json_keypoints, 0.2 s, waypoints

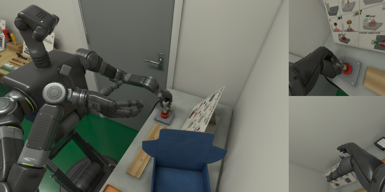R 423 -16 565, 40 90 -13, 90 -42 -14, 96, tips 15 -12 123, 21 106 124, 4 106 125, -13 107 122, -28 104 102. L 406 433 116, 5 -4 -100, -67 -74 0, 13, tips 15 -27 125, 15 -67 125, 6 -43 74, -10 -41 66, -22 -39 60. Base. Camera 678 -413 962, -34 67 -66, 89 45 0
{"right": {"points": [374.4, -124.8, 581.3, 370.9, 8.1, 573.0, 475.0, -40.8, 557.3], "thumb": [14.9, -12.1, 123.1], "index": [21.1, 105.6, 124.2], "middle": [3.9, 106.3, 125.3], "ring": [-12.5, 106.7, 121.6], "little": [-28.1, 104.3, 102.2]}, "left": {"points": [400.6, 438.2, 235.5, 395.0, 420.8, 115.7, 417.1, 445.5, 115.7], "thumb": [14.6, -26.9, 124.6], "index": [14.9, -66.9, 125.5], "middle": [6.5, -43.2, 73.7], "ring": [-9.5, -40.6, 66.3], "little": [-21.6, -38.8, 59.7]}, "base": [0.0, 0.0, 0.000]}

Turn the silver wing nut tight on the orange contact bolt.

{"right": {"points": [375.2, -125.2, 580.9, 371.8, 7.8, 572.6, 475.8, -41.1, 556.9], "thumb": [14.9, -12.0, 123.1]}, "left": {"points": [398.0, 434.6, 229.2, 400.2, 415.5, 109.6, 411.7, 446.3, 109.5], "thumb": [14.9, -27.6, 124.7], "index": [14.7, -66.7, 125.5], "middle": [6.4, -43.2, 73.8], "little": [-21.4, -38.8, 59.7]}}
